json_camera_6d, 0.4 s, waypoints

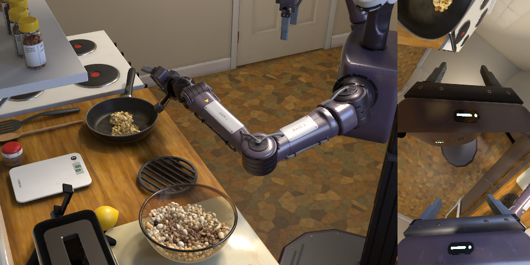R 273 -317 1671, 0 82 57, -36 53 -77, 110. L -153 -182 1857, -55 -25 80, -54 -62 -57, 83. Camera 1069, 0 -82 -57
{"right": {"position": [0.273, -0.317, 1.671], "rotation": [0.935, 0.204, -0.291, -0.355, 0.532, -0.768], "gripper": 0.110}, "left": {"position": [-0.153, -0.182, 1.857], "rotation": [-0.636, 0.744, -0.204, -0.540, -0.618, -0.571], "gripper": 0.083}}

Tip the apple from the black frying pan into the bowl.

{"right": {"position": [0.273, -0.317, 1.671], "rotation": [0.935, 0.204, -0.291, -0.355, 0.531, -0.769], "gripper": 0.110}, "left": {"position": [-0.198, -0.161, 1.941], "rotation": [-0.287, 0.825, -0.486, -0.688, -0.531, -0.495], "gripper": 0.055}}
